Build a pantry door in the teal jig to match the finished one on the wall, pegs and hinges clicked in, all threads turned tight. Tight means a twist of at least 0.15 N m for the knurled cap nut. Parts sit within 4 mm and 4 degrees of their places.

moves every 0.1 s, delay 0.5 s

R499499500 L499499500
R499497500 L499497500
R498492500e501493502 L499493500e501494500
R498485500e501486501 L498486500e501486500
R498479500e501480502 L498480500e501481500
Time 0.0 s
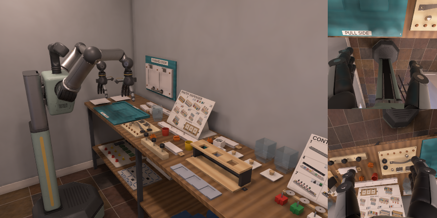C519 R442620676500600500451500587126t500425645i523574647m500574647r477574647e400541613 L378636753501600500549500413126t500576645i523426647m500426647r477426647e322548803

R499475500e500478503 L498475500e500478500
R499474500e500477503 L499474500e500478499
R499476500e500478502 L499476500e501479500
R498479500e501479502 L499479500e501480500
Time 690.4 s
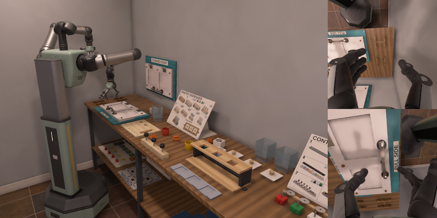C519 R385654795500600500414500449070t500455645i523603629m500543647r477603629e443554761 L320585887500600500456500590076t500548645i523454647m500454646r477454647e260509839

hold
hold
R499499499
hold
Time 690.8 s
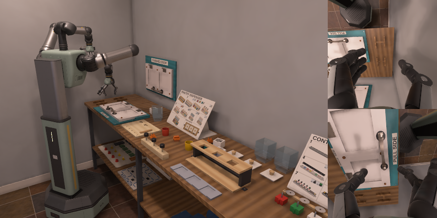C519 R381648801500600500414500449071t500455645i523603629m500544647r477603629e439549766 L320585887500600500456500590076t500548645i523454647m500454646r477454647e260509838

hold
hold
hold
hold
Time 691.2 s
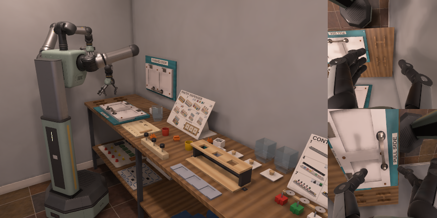C519 R381648801500600500414500449071t500455645i523603629m500544647r477603629e439549766 L320585887500600500456500590076t500548645i523454647m500454646r477454647e260509838

hold
hold
hold
hold
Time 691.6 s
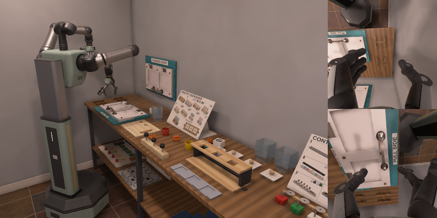C519 R381648801500600500414500449071t500455645i523603629m500544647r477603629e439549766 L320585887500600500456500590076t500548645i523454647m500454646r477454647e260509838

hold
hold
hold
hold
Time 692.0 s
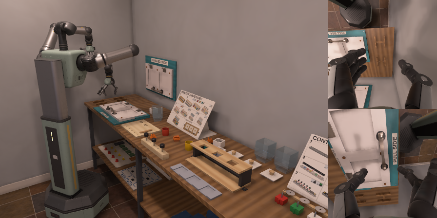C519 R381648801500600500414500449071t500455645i523603629m500544647r477603629e440549766 L320585887500600500456500590076t500548645i523454647m500454646r477454647e260509838

done
